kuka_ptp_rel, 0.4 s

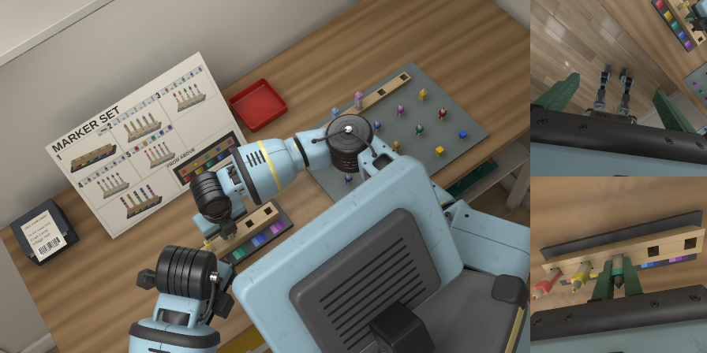R joints 114 30 -90 79 87 -88 78, 595 -186 76, 0 0 -100, -50 -87 0, 14. L joints 153 17 -81 85 -57 110 -103, 423 54 423, 0 0 -100, 0 -100 0, 110. Torso joints 389. Base. Camera 92 228 1481, 30 -36 -88, -89 -43 -13

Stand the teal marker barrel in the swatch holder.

R: PTP_REL {A1 -0.67, A2 -0.05, A3 -0.21, A4 0.05, A5 -0.73, A6 0.67, A7 0.17}
R: GRIP(33.1)
